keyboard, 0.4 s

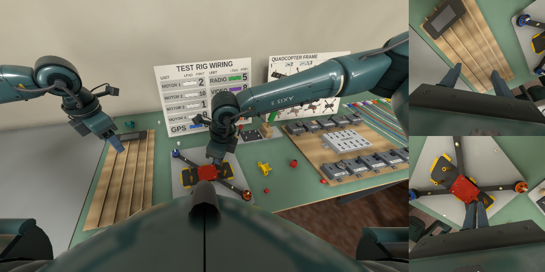R 48 394 249, 1 100 0, 41 0 91, 5. L -285 329 268, 0 100 1, 81 0 -58, 68. Base. Head 0 48. Camera 477, 0 74 67, 100 0 0

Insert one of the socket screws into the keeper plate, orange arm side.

R> a8 f27 s9 q7 x5
